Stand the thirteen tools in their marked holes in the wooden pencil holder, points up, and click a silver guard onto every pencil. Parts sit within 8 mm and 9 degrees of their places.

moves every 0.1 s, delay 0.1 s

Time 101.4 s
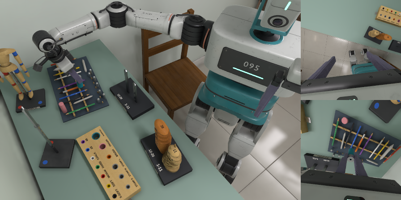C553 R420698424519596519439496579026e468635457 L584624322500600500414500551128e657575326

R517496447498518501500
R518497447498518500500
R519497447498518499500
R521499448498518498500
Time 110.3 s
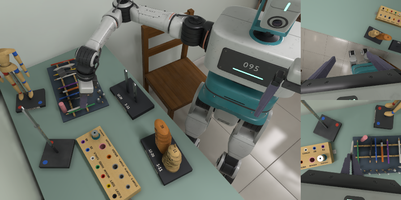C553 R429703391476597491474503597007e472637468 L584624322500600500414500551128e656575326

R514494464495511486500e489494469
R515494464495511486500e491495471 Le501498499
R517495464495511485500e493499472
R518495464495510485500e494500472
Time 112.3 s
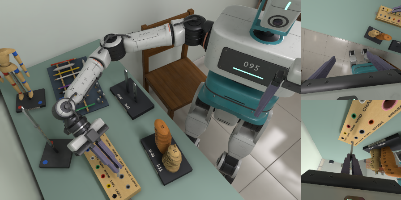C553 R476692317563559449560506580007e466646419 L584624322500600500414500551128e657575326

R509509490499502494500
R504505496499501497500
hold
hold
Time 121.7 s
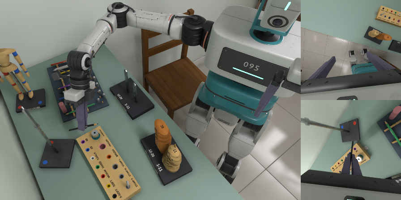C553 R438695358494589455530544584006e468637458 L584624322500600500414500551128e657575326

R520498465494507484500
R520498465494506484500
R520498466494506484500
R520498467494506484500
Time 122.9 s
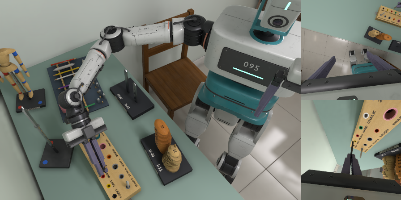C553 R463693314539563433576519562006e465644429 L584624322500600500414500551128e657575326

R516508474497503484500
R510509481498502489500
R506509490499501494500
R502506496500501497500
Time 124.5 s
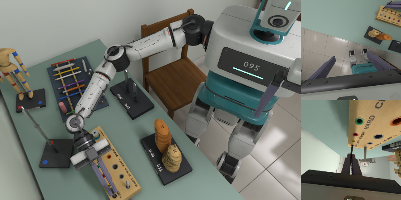C553 R471705303551546427582500558006e469657418 L584624322500600500414500551128e657575326

R500508500500500500510
R500504500
hold
hold
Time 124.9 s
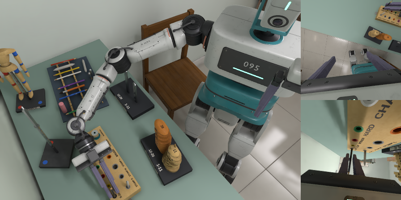C553 R471708303551545427582500558016e470659417 L584624322500600500414500551128e657575326

hold
hold
hold
hold
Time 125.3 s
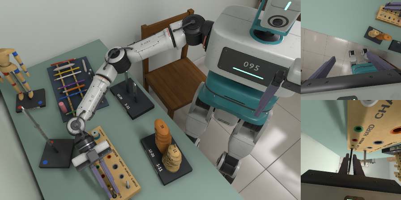C553 R471708303551546427582500558016e470659417 L584624322500600500414500551128e657575326

hold
hold
hold
hold
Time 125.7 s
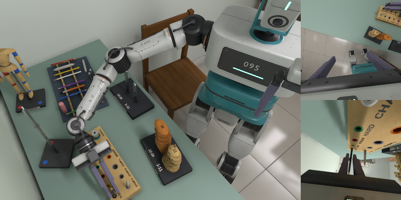C553 R471708303551546427582500558016e470659417 L584624322500600500414500551128e657575326

hold
hold
hold
R496494506
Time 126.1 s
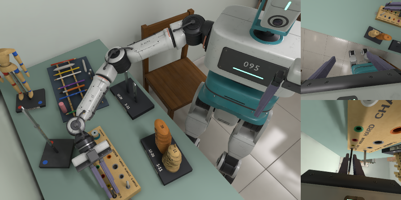C553 R471708303551546427582501558016e470659417 L584624322500600500414500551128e657575326

R492488515500499501500
R490488529500497505500
R490492542501494509500
R491495551501492511500
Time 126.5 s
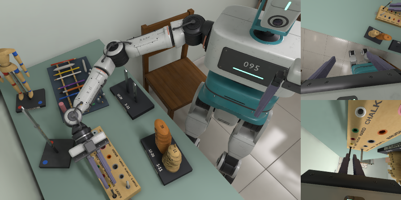C553 R467704312551548429580505560016e468656423 L584624322500600500414500551128e657575326

R491499554502491513500
R491503556503489514500
R490503555503489515500
R488504555503489515500
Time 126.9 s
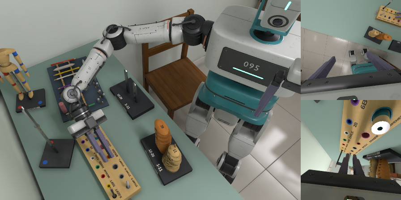C553 R463703335549561437568518571016e466649440 L584624322500600500414500551128e657575326

R486504555504488514500
R484504554505488514500
R482504554505488514500
R481504554505487514500
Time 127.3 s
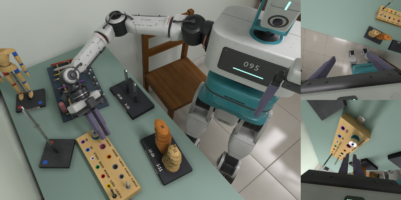C553 R457705359543574449550527582016e467643454 L584624322500600500414500551128e657575326

R480504553506487514500
R478504552507488513500
R476503552507488513500
R474503552507487513500
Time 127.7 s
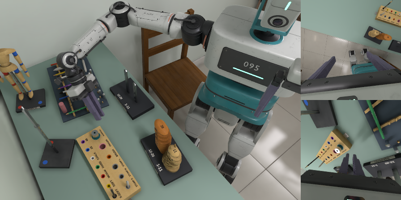C553 R447707383535586464528527592016e471639464 L584624322500600500414500551128e657575326

R473504551507487512500
R472504550508488511500
R471503549508488511500
R469502549508488511500
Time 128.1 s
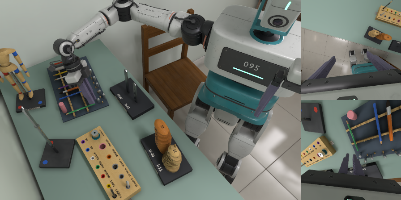C553 R435708405524595479505520598016e473636470 L584624322500600500414500551128e657575326

R468502549509487510500
R467502548509487510500
R467502546509488509500
R465501546509488509500
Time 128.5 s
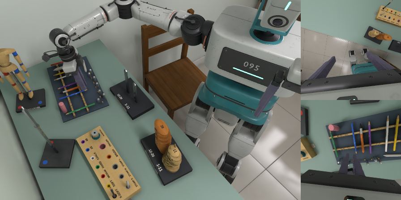C553 R421709426512599495484507598016e475634472 L584624322500600500414500551128e657575326

R464502545509488509500
R463503544510488508500
R463503543510489507500
R464503539509490507500
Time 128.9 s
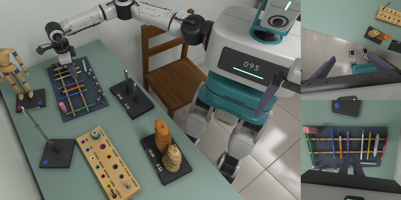C553 R406710446500600510467491594016e474635471 L584624322500600500414500551128e657575326

R468504535507491506500
R477506524505493504500
R487507513503496503500
R494504505
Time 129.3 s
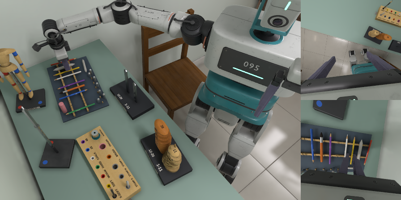C553 R394712459492598518457480588016e472637467 L584624322500600500414500551128e657575326

R499501501501500501500
hold
hold
R499505501
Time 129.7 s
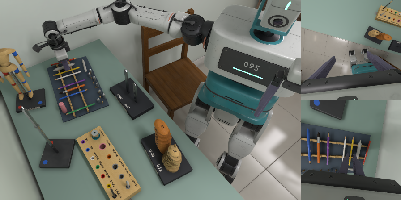C553 R393712460490598519457478588016e472638467 L584624322500600500414500551128e657575326

R498511502
R498514502499500499500
R498515502
R498514502
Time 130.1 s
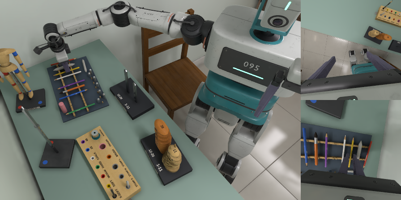C553 R393717461491598518457480588016e471639465 L584624322500600500414500551128e657575326

R499512502
R499509501
R500505501
R500502500
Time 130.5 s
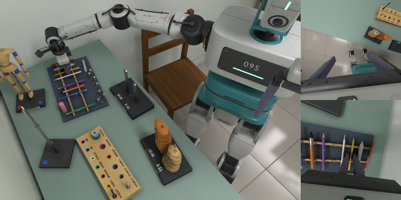C553 R392722462491598518457480588016e470641463 L584624322500600500414500551128e657575326

hold
R500500500500500500484
hold
hold
hold
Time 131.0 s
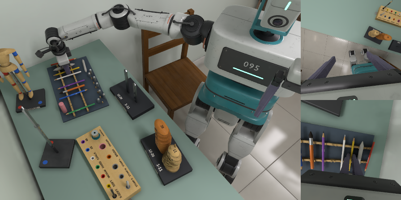C553 R392722462491598518457480588006e470641463 L584624322500600500414500551128e657575326

hold
hold
R500492500
R503483498
R513477492
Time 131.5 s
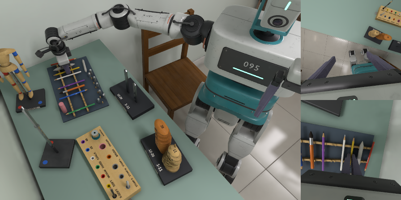C553 R392721462491598518456480588006e471641464 L584624322500600500414500551128e657575326

R524476484500500499500
R533479477499500497500
R537484472499500497500
R537489468500500497500
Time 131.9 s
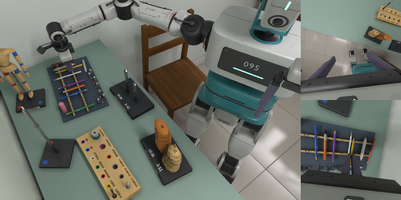C553 R401711455492598518456480588006e475634473 L584624322500600500414500551128e657575326

R536492465500499497500
R531495461
R525498458
R513504455500501500500
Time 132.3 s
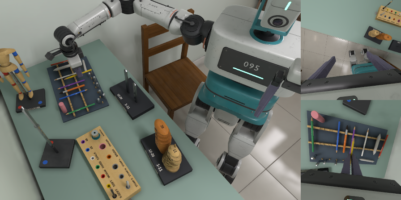C553 R416707440494598518455481587006e477631476 L584624322500600500414500551128e657575326

R501510454501501501500
R491516460500500502500
R485520470500500503500
R488518483
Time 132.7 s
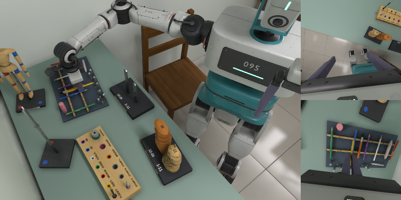C553 R418711421493598519456480587006e471638466 L584624322500600500414500551128e657575326

R493514493500500502500
R497507498
hold
R500500500
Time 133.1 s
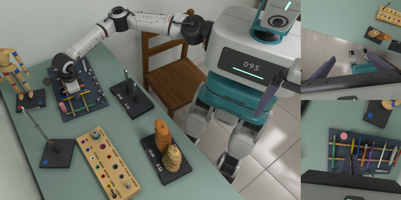C553 R414717417491598519457479587006e469642460 L584624322500600500414500551128e657575326

hold
R500501501
R500504501
R500508500499500499500
R500510500
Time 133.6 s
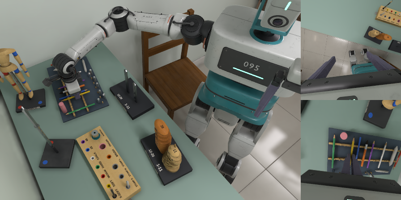C553 R414718417491598519456479588006e469642461 L584624322500600500414500551128e657575326

R501509501
R501507500
R500505499500500500510
R500503500
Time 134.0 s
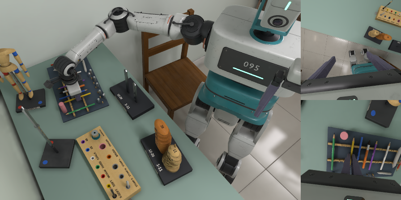C553 R415722417491598518456480588006e469643460 L584624322500600500414500551128e657575326

hold
hold
R500500500
hold
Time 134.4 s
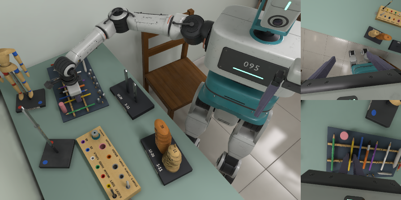C553 R415722417491598518456480588016e469643460 L584624322500600500414500551128e657575326

hold
R501493498
R502486496501500500500
R503482494504501497500
R504483491507503494500e492505474
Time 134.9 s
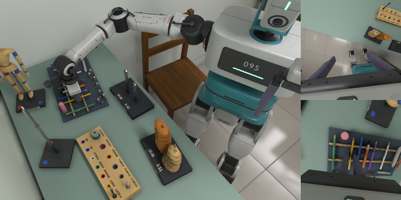C553 R415719416491598519456479588016e469643460 L584624322500600500414500551128e657575326

R502486489510503493500
R499489490513503493500
R495490491515503495500
R491490491514503497500
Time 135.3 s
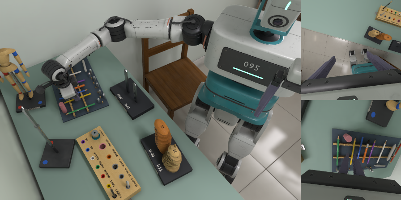C553 R416713412502595533458471586016e466646445 L584624322500600500414500551128e657574326

R491495496510502499500
R494502501506501501500
R496504503
hold
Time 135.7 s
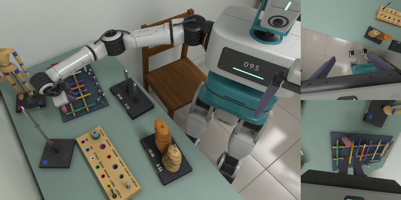C553 R413711410506588546459460582016e465647428 L584624322500600500414500551128e657574326

hold
hold
R499505502
R499511504500499500500
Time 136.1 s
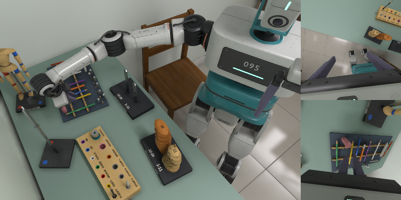C553 R412711411506588547460459582016e465647428 L584624322500600500414500551128e657575326

R498514506
R498514506
R499513506
R499512505
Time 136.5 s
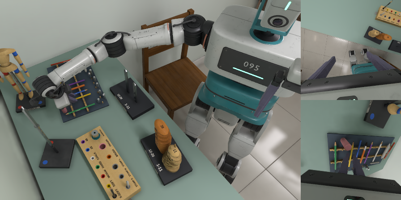C553 R411717413505588547459459581016e465649429 L584624322500600500414500551128e657575326

R499509504
R500505502
R500502501
hold
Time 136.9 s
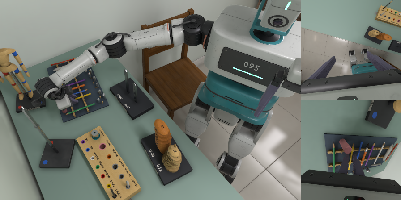C553 R411721415505588547459459581016e466651429 L584624322500600500414500551128e657575326

hold
R500500500500500500484
hold
hold
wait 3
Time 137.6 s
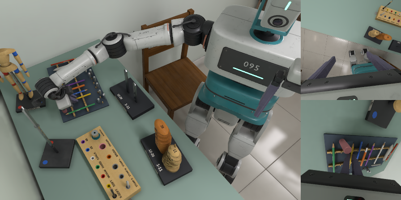C553 R411721415505588547459459581006e466651429 L584624322500600500414500551128e657575326

hold
hold
R500491500
R500480500
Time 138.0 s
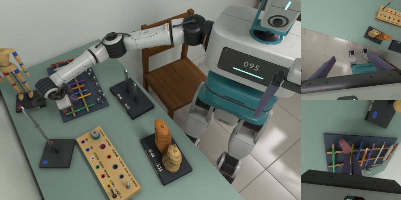C553 R411720415505588547459459581005e466651429 L584624322500600500414500551128e657575326

R500467500
R502458499499500499500
R510457496497497499500
R520462492494494498500
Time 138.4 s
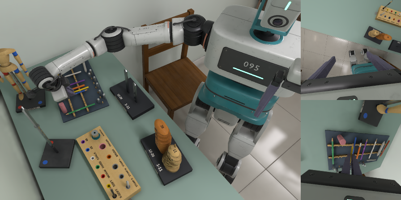C553 R412705414505589546458461582005e465646432 L584624322500600500414500551128e657575326

R529475488491491497500
R536487484488489497500
R538494482487487496500
R537495481486487496500
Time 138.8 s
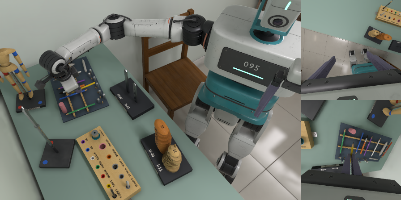C553 R425695408501595533445473579005e466642446 L584624322500600500414500551128e657575326

R536496480486488496500
R535497479486488496500
R533497478486488497500
R531497478486488498500
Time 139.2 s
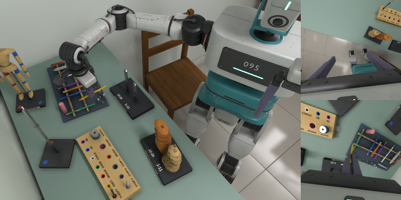C553 R440693400500599513430491571005e468639458 L584624322500600500414500551128e657575326

R529497477486488498500
R528497476485488498500
R526497476485488498500
R525497476485488498500
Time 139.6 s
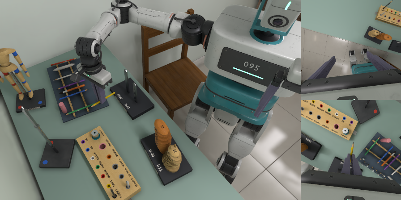C553 R452692390501600492418506557005e471636466 L584624322500600500414500551128e657575326

R523497475485488499500
R521497475485489500500
R519498474485489500500
R518498474485489500500
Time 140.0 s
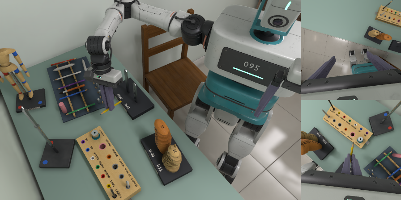C553 R462691379505596471410517539005e474634471 L584624322500600500414500551128e657575326

R516497473485489500500
R515497472484490501500
R513498471484490501500
R511498471484490501500
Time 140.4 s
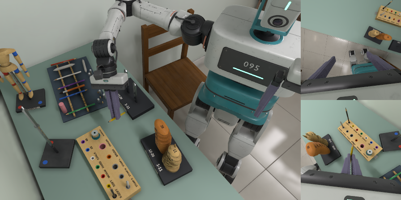C553 R469690367511587451405522519005e476633474 L584624322500600500414500551128e657575326

R509498470484490501500
R507498469484491502500
R505498468484492502500
R503498467484492502500
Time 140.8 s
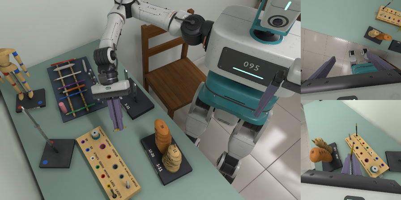C553 R473689354517573434403523500005e475634472 L584624322500600500414500551128e657575326

R501499466483491502500
R499500465483492503500
R496500464483493503500
R493501463483493503500e490515475
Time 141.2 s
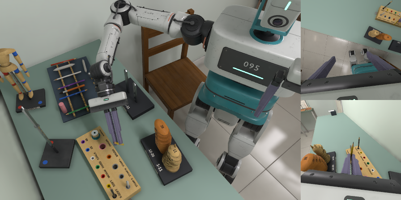C553 R473688338524556421403517482005e472638466 L584624322500600500414500551128e657575326

R489503460483493503500e491519471
R486504459483494504500e492525465
R485507461484494504500
R484508464485495503500
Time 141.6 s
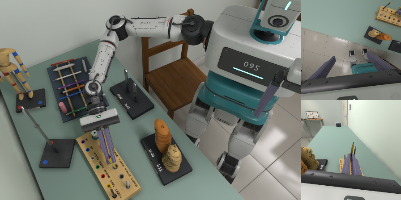C553 R468690321531536412405507469005e468647453 L584624322500600500414500551128e657574326

R489509476490497502500
R494509488495500502500
R497505496
hold
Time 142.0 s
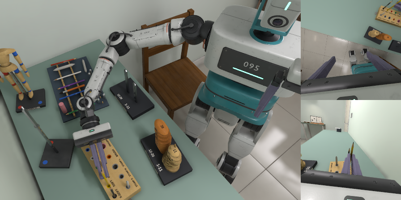C553 R464694312533525409406500465005e468658441 L584624322500600500414500551128e657575326

hold
hold
R500502500
R501505499500499499500
R501508499
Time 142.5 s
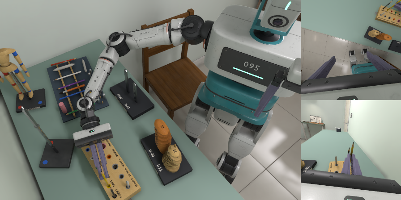C553 R463694312533526409406500466005e468659441 L584624322500600500414500551128e657575326

R500509500500500500500
R500510500
R500512500
R500514500
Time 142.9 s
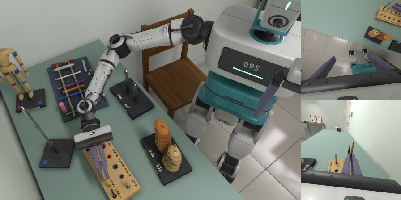C553 R464698312534525409406500465005e469661440 L584624322500600500414500551128e657575326

R500513500
R500511500
R500508500500500500511
R500504500
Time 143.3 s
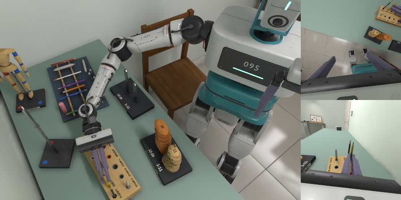C553 R464704312534525409406500465005e470664439 L584624322500600500414500551128e657575326

hold
hold
hold
hold
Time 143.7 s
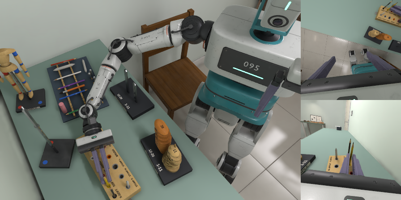C553 R464705312534525409406500465017e470664438 L584624322500600500414500551128e657575326

hold
hold
hold
hold
